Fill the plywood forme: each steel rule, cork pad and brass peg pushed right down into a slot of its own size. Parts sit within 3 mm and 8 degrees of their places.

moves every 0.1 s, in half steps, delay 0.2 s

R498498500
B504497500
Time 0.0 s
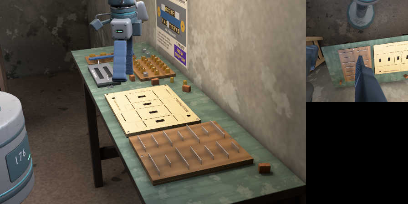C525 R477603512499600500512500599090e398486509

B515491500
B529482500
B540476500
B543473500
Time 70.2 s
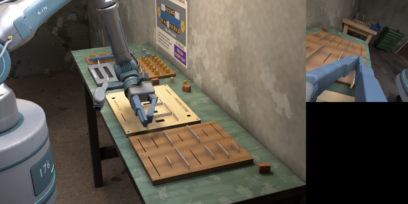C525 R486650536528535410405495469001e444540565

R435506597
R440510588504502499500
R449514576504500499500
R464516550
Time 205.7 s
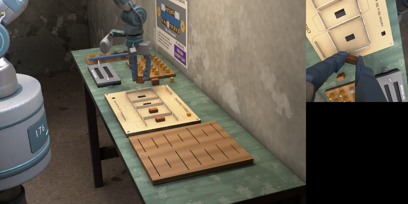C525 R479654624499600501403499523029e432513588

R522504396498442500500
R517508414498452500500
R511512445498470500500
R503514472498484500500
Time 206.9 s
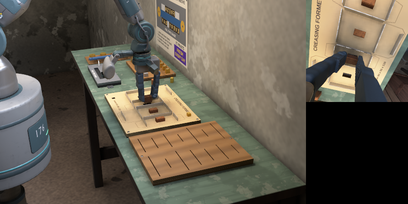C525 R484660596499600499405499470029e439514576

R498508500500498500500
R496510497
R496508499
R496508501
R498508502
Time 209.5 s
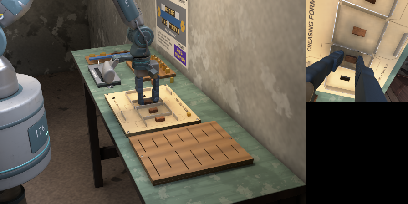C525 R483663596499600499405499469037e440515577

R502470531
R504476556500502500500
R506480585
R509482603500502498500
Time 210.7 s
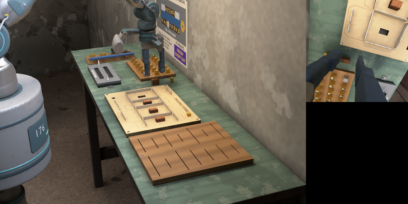C525 R490654645500600499404499472043e435525599

R500510510
R500512502
R498508498
hold
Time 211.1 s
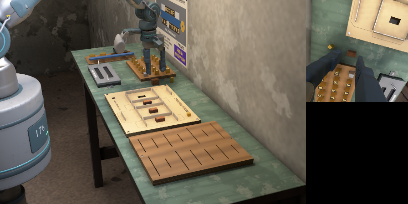C525 R491657652500600499404500472043e436531604

hold
hold
R499514496500492500500
R499532496500486500500
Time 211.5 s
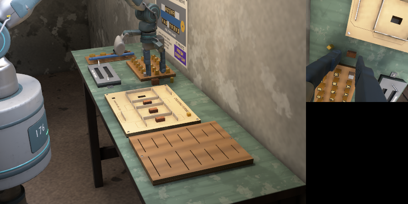C525 R491658652500600500404500472043e436531604

R501538496500490500500
R500530498
R502518498
R502510500
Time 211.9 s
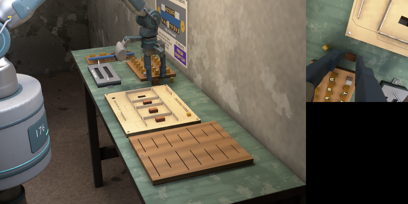C525 R491664652500600500406500466043e437534605

R502502500
hold
hold
R498496498502498500460
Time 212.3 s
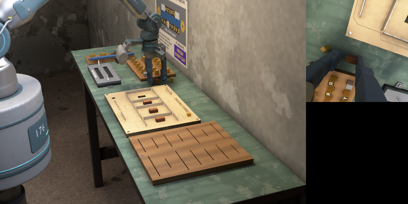C525 R492666652500600500406500466043e439537606

R498498498500498500460
R498498498500500500460
R496498499500500500465
hold
hold
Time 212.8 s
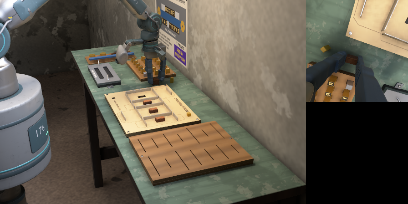C525 R492667652500600500406500465029e439537606

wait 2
R498484498
R498472498
R498458498
R497456495
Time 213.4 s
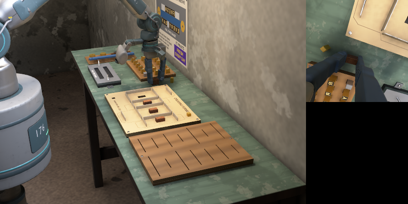C525 R492665652500600500406500465029e438535605

R492462480
R484470458
R475476428500502500500
R468480402500504502500
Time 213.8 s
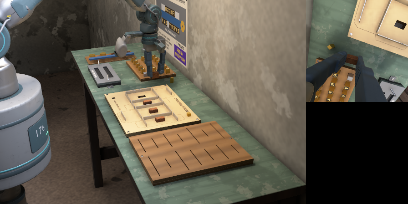C525 R491658651500600500406500465029e436531603

R463486387500504502500
R461492385498504502500
R463502395498504502500
R470510413
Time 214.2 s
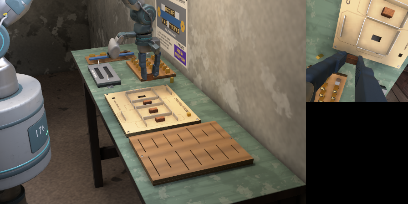C525 R485654632500600501406500467029e434519593

R480516443498502502500
R490518469
R496518489
R497518495
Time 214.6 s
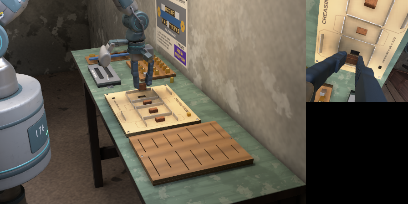C525 R479656615499600500405499469029e433513586

hold
R498502500
hold
hold
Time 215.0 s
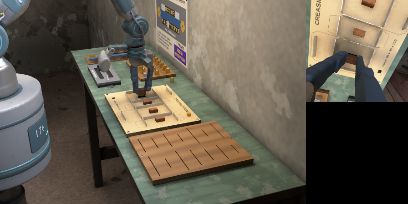C525 R479660613498600499405498469029e435515586

R498498498
R498504498
R496508497
R496510499
R496508501
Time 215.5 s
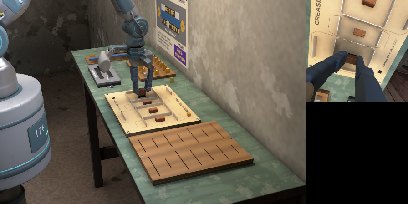C525 R479661613499600499405498469029e436516587

R498508502
R498508500
R498512500
R496508499
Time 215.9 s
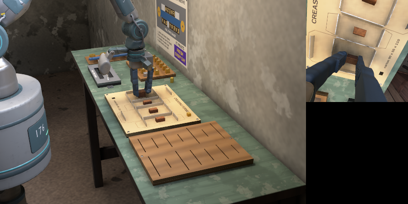C525 R478663613499600499405499469029e437518588

hold
hold
R498498500500500500510
R498498500500500500508
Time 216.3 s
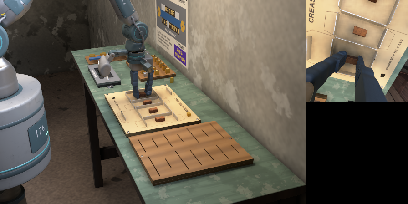C525 R478665614499600499405499469029e437518588

hold
R498498498
hold
R496498497
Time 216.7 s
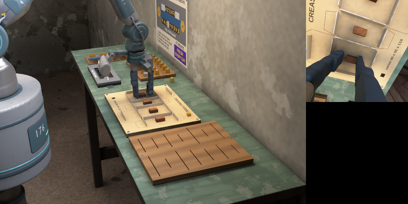C525 R478665614499600499405499469037e437518588

R494498497
hold
hold
hold
R496486497
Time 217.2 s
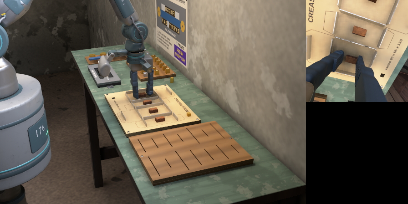C525 R478665613499600499405499469037e437518588

R496476499
R500468502
R503468507500504500488
R516472523500514500500
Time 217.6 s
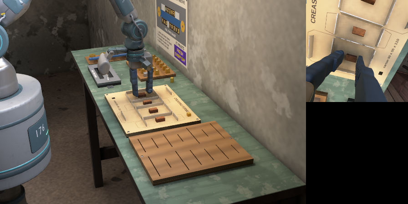C525 R478661614499600499405499469037e435516587

R532478545500524500500
R548484568500534500500
R560484583502542498500
R564486590502548498500
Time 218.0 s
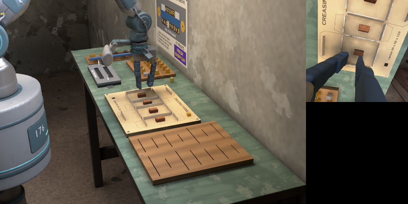C525 R483657620498600499402498481025e435516588

R564488592502550498500
R564492592500548498500
R564494592500548498500
R560498583503544496500
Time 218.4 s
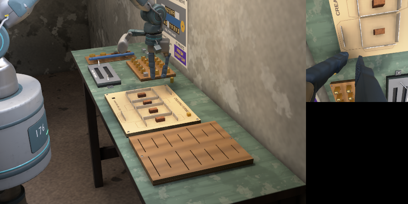C525 R499655642499600499402499520025e440530598

R552502571503538496500
R533504549502526498500
R519508528502514498500
R506512509502506498500
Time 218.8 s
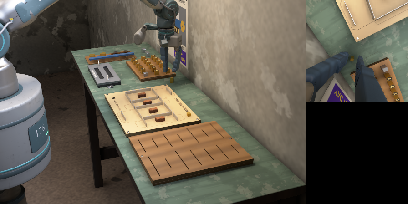C525 R510656657499600499411500546025e444545605

R500512500
R498506498
hold
R498498498
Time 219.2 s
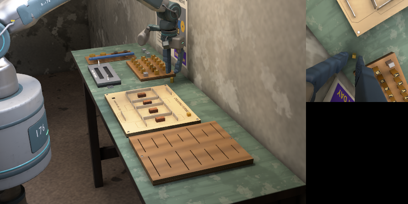C525 R511659658500600500413500549025e445548606

hold
R498498498500498498500
R496498497500488498500
R494502499500478500500
R496504499500472500500
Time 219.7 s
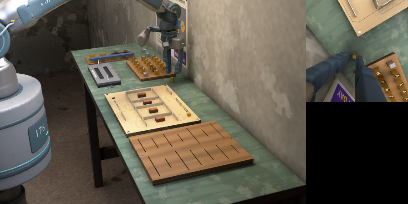C525 R511659658500600500412500547025e445548606

R496506497500474500500
R496514497500484500500
R496524497500494500500
R498528498
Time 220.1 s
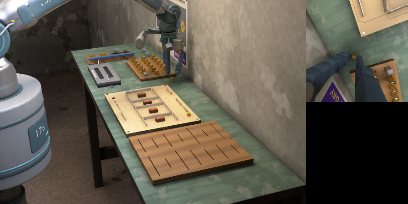C525 R511661658500600500405500530025e445549606

R500526498
R503518496
R503510494
R503502496
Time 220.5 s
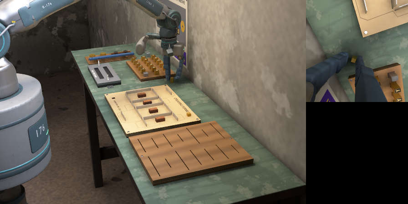C525 R511667658500600500404500530025e446554607

hold
hold
R496496497500500500475
hold
hold
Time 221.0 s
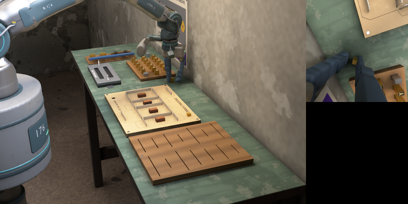C525 R512668658500600500405500530025e447555607

hold
hold
hold
hold
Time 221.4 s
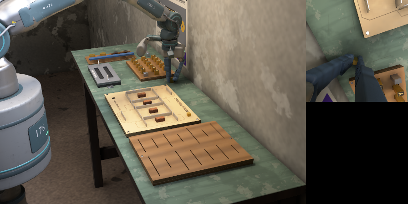C525 R512668658500600500405500530011e447554607

hold
R498484500
R498470498
R498458498
R493456495500502500500
R479464484500508500500
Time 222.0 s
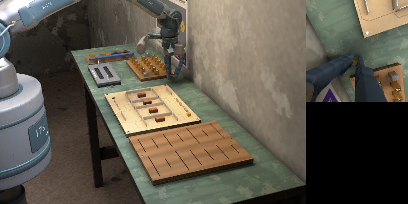C525 R512663658500600500405500530011e446551606

R461474470502516500500
R436480451502530502500
R413480432501542504500
R397484421503548505500
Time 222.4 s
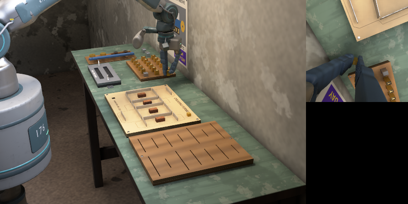C525 R504658652500600501409499541011e442539603

R392488416503550505500
R392492416503550505500
R393494419503550505500
R391498418501550504500
